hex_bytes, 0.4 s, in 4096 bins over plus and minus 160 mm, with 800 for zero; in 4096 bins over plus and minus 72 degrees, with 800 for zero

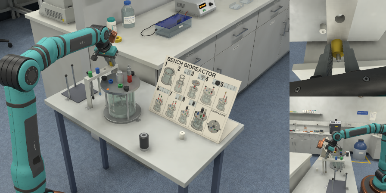R -202 879 1676, 18 91 38, -91 1 41, 20. Camera 1072, -1 55 84, 100 3 0

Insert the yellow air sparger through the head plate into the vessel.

6A3801508800800800FF3
